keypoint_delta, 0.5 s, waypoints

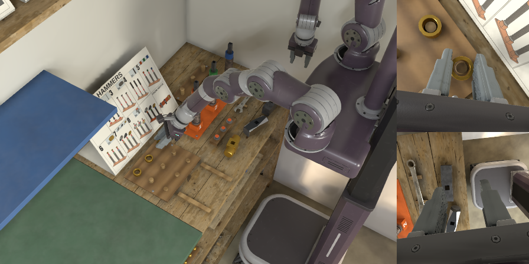R 399 1196 1292, 9 99 14, 89 -1 -46, 46. L -141 1410 1062, -58 80 -12, -21 0 98, 29. Base. Camera 1452, 1 79 62, 100 -1 0

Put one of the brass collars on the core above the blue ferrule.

R501500500 L640389485510496534480495591 B500500500
